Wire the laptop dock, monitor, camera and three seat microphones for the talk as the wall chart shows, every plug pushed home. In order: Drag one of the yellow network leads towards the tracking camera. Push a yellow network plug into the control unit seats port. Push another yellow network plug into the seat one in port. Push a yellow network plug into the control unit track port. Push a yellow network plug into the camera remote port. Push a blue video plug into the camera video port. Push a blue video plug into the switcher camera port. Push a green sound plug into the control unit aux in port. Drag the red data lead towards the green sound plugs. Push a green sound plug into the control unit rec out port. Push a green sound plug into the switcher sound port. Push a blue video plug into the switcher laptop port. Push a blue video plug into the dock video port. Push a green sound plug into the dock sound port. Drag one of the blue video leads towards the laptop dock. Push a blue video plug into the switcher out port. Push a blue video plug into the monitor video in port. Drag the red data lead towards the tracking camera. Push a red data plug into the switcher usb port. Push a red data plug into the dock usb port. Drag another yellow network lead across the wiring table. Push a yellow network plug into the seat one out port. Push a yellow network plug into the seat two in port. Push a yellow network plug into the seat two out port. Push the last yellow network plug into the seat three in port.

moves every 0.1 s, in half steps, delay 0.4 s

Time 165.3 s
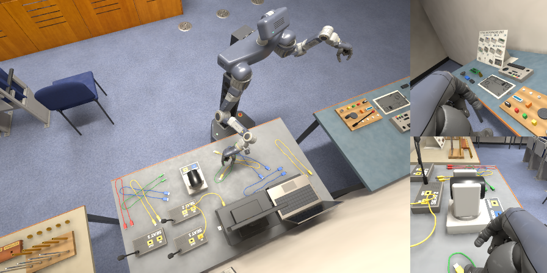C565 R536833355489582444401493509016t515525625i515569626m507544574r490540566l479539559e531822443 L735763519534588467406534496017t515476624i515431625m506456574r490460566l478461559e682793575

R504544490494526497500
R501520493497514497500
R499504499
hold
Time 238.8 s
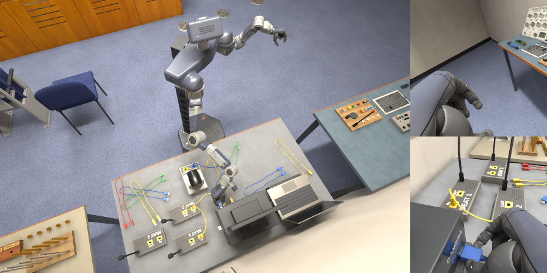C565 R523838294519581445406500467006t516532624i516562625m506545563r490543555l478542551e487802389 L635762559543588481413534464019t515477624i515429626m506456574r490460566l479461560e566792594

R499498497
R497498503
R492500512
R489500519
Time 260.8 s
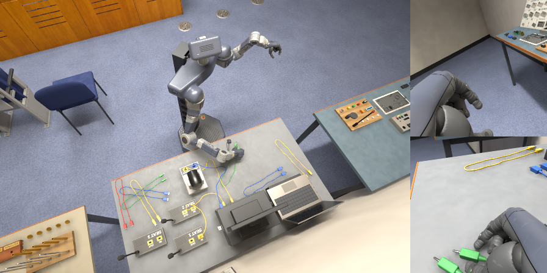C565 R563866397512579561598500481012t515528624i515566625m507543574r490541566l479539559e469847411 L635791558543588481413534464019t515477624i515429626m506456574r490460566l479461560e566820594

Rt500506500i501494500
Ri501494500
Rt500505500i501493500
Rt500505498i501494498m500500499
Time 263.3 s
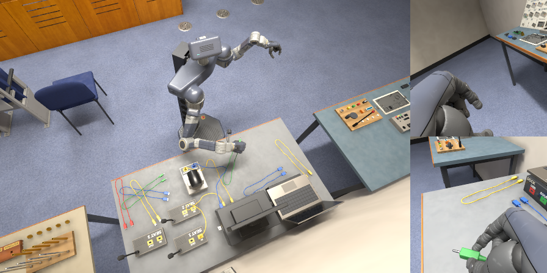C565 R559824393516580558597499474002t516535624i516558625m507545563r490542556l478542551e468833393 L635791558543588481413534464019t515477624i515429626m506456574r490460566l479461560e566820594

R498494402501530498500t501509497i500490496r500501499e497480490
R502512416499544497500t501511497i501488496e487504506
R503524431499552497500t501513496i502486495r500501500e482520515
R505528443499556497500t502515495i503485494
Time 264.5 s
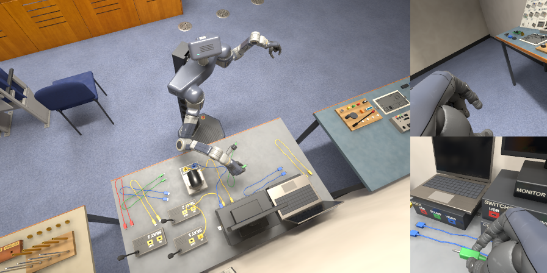C565 R560819345556579525543498410001t516535624i516557625m507545563r490543556l478542551e465826388 L635791558543588481413534464019t515477624i515429626m506456574r490460566l479461560e566820594

R512544477500558500500t502515495i503484494e546518508
R512544477500560500500t502517494i503482493e554514504
R514546479500560500500e559508501
R513548481500558500500e562502498
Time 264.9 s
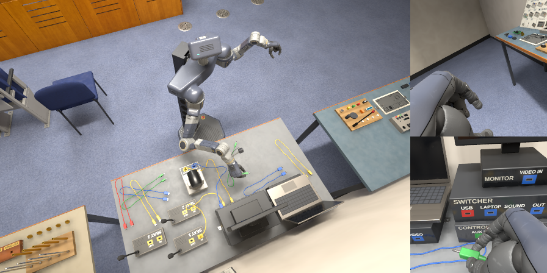C565 R563828338562578500502499400001t516535624i516557626m507545563r490543556l478542551e469831391 L635791558543588481413534464019t515477624i515429626m506456574r490460566l479461560e566820594

R511548481500558500500e566496498
R511548481501558498500t501515495i503485494e573490496
R511550481501558498500t501509497i502490497e577484497
R510552478500558500500t500507498i501492498e581478499
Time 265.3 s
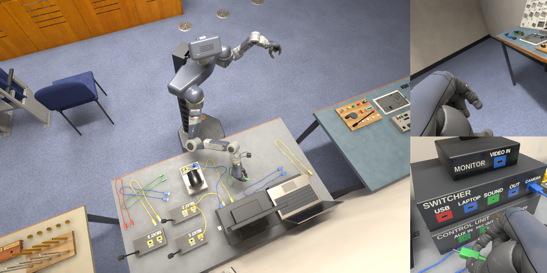C565 R566838332556578474459499409001t516535624i516557626m507545563r490543556l478542551e480834392 L635791558543588481413534464019t515477624i515429626m506456574r490460566l479461560e566820594

R508552477500554500500i501492497e582472501
R503546480500546500500t500509497i501491496
R498534480500536500500t501511497i502489496
R495520485502522501500t501513496i502487496
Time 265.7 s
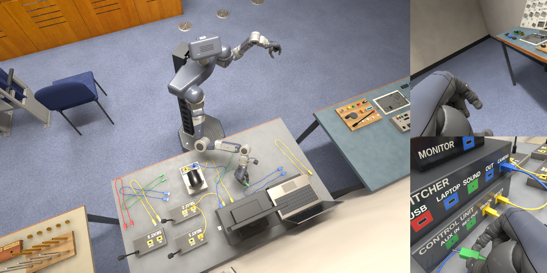C565 R569850327541578453425500434001t516535624i516558626m507545563r490543556l478542551e495833392 L635791558543588481413534464019t515477624i515429626m506456574r490460566l479461560e566820594

R496508494t501508498i501492498
hold
hold
hold
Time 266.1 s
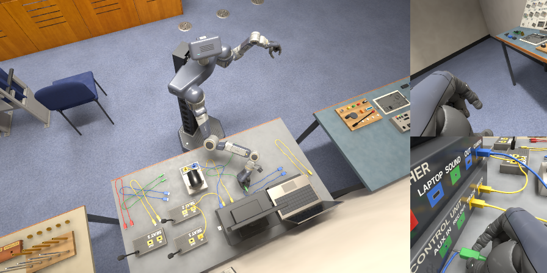C565 R569859322524578443408500461001t516535624i516558625m507545563r490543556l478542551e510827392 L635791558543588481413534464019t515477624i515429626m506456574r490460566l479461560e566820594

R500498494500502500500
R501498490502502501500
R502500488504502499500
R501500490
R501498492
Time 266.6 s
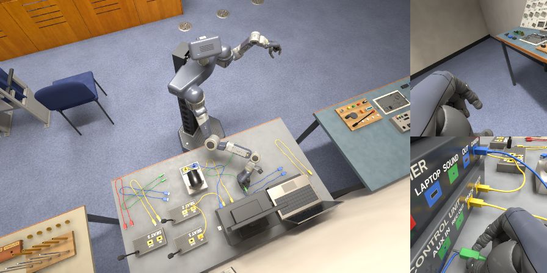C565 R569859322523579443407500462002t516535624i516558626m507545563r490543556l478542551e512826392 L635791558543588481413534464019t515477624i515429626m506456574r490460566l479461560e566820594

R501498492
R503500491
R503500492
R499498496
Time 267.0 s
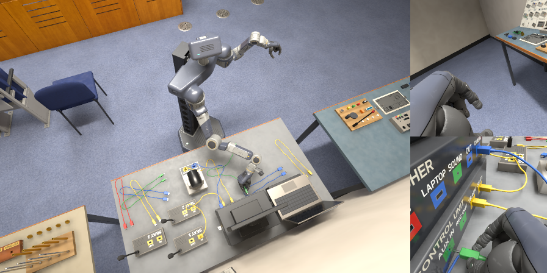C565 R570860319522580444407501464002t516535624i516558626m507545563r490543556l478542551e514824392 L635791558543588481413534464019t515477624i515429626m506456574r490460566l479461560e566820594

R499498497500500500500i502490496
R499498497t501510497i502488496
R499498497t502512496i502487495
Rt502517494i503483494
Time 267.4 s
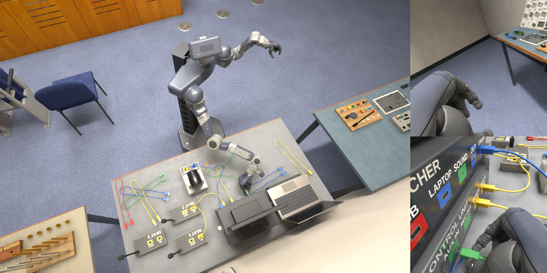C565 R570860317522580444407500464002t516535624i516558626m507545563r490543556l478542551e516822392 L635791558543588481413534464019t515477624i515429626m506456574r490460566l479461560e566820594

R500498494t504525489i505475488
R503498491t504528488i506472486
R506498487i506471486
R509500486t505527488
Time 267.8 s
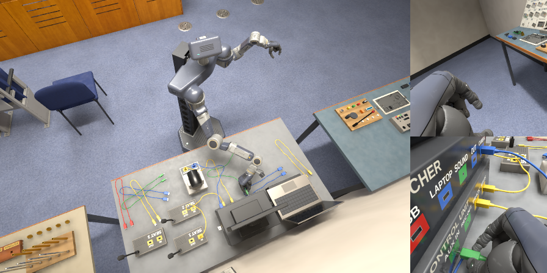C565 R570860317522580445407500464001t515535624i516558626m507545563r490543556l478542551e516822392 L635791558543588481413534464019t515477624i515429626m506456574r490460566l479461560e566820594

R509500486
R510498484
R512498483
R513500481
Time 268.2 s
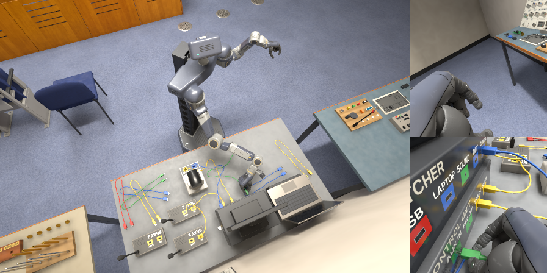C565 R571859316522580445407500464000t515536624i516558625m507545563r490543556l478542551e518821392 L635791559543588481413534464019t515477624i515429626m506456574r490460566l479461560e566820594

R513500481t506526488i506470485
R513500481
hold
hold
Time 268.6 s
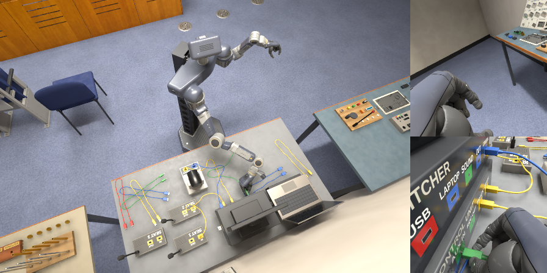C565 R572859315521581445406500465000t512537623i516559626m507545563r490543556l478542551e520818392 L635791559543588480413534464019t515477624i515429626m506456574r490460566l479461560e566820594

hold
R505500493
R501500498
R497498501
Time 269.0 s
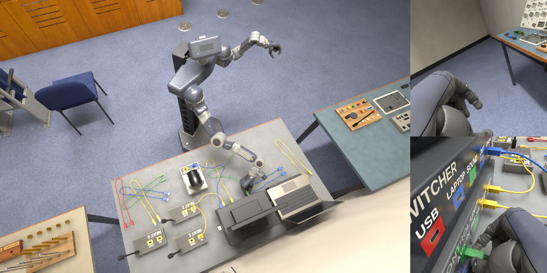C565 R573859314520581445406500465000t511538623i515560626m507545563r490543556l478542551e522816392 L635791559543588480413534464019t515477624i515429626m506456574r490460566l479461560e566820594

R497498503
hold
hold
Rt504520492i504476490
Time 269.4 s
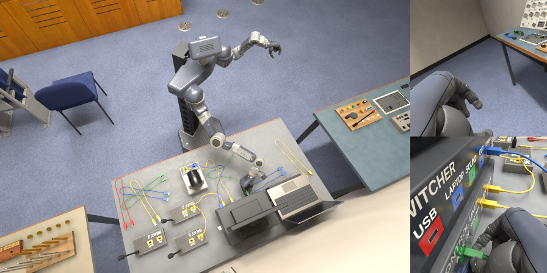C565 R573859314521580444406500465000t512538623i516559626m507545563r490543556l478542551e521817392 L635791558543588481413534464019t515477624i515429626m506456574r490460566l479461560e566820594

R500498500500500500500t501507498i501492498
Rt500499500i499501500
Rt500498500i499502500
Rt500497500i499503500
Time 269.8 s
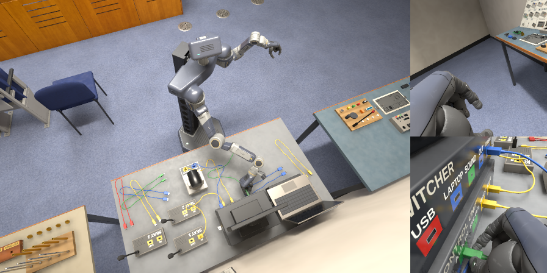C565 R572859314522580444407500464000t513538623i516559626m507545563r490543556l478542551e520819392 L635791558543588481413534464019t515477624i515429626m506456574r490460566l479461560e566820594

R498498499t500496500i499503499
Rt501493501i499506499m500499505r500498503l500498504
Rt502493501i500504499m500499504r500499503l500499503
Rm499499508r500498506l501498506
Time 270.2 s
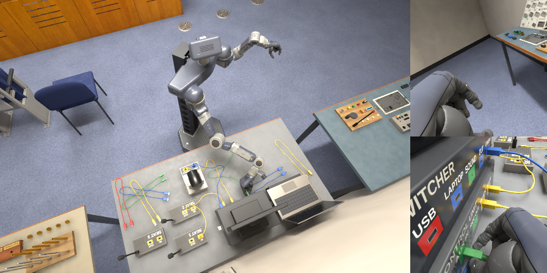C565 R573859314521580444407500464003t512536623i516562627m507545563r490543556l478542551e520818392 L635791558543588481413534464019t515477624i515429626m506456574r490460566l479461560e566820594

Rt502497500r500499503l501500503
Rm500501504l500500503
Ri500499500m500500502r500500502l500500502
Rm500500502
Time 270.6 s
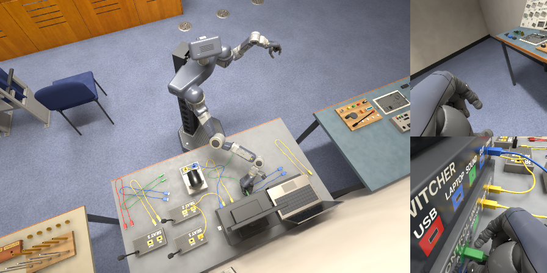C565 R573859314521580444407500464012t513529624i515567625m507544567r490542559l478540554e520818392 L635791558543588481413534464019t515477624i515429626m506456574r490460566l479461560e566820594

R496496505m500500502r500500502
R495490509m500500502r500500502l501500501
R490482518r500500502
R487476525
R486468529r500499501l500499501
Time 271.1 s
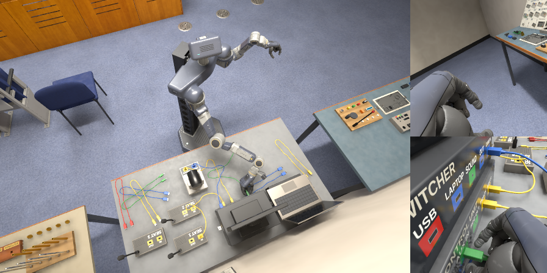C565 R573859314521580444407500464013t515527624i515567625m506543572r490541563l478540558e520818392 L635791558543588481413534464019t515477624i515429626m506456574r490460566l479461560e566820594

R487458531r500499501
R484450535
R485448537e482500490
R484454533
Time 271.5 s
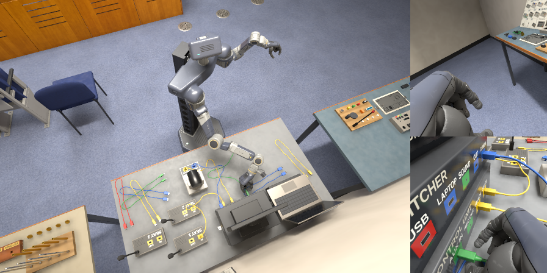C565 R571856318521580444407500464013t515527624i515567625m506543574r490541565l479540559e517821391 L635791558543588481413534464019t515477624i515429626m506456574r490460566l479461560e566820594

R487462525
R493478514
R496492505
hold
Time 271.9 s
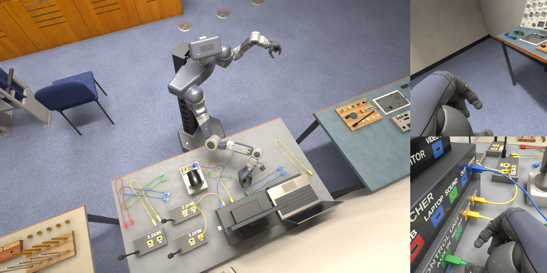C565 R568846325522580444407500464013t515527624i515567625m506543574r490540566l478539560e512823390 L635791558543588481413534464019t515477624i515429626m506456574r490460566l479461560e566820594

hold
hold
Rt500496501i499506501
Rt500484503i499518502
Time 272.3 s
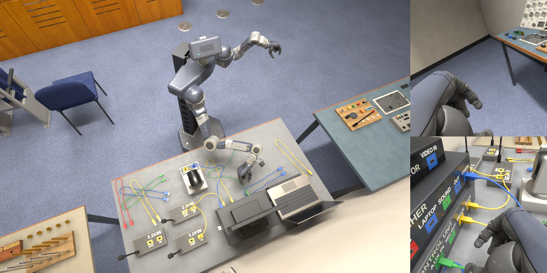C565 R567841329521580444407500464013t515527624i515567625m506543574r490540566l478539560e511823389 L635791558543588481413534464019t515477624i515429626m506456574r490460566l479461560e566820594

Rt500471501i500530500
Rt500467498i500531497
Rt500476496i501521496
Rt500487497
hold
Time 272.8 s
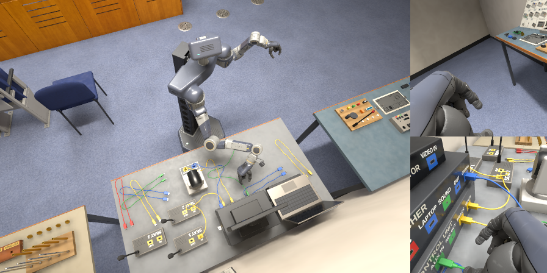C565 R567841329521580444407500464037t515512627i514585627m506543574r490540566l478539560e511823389 L635791558543588481413534464019t515477624i515429626m506456574r490460566l479461560e566820594

hold
hold
R488486509500492500500t500508502i499492502
R480474514500482500500t500516501i499483499
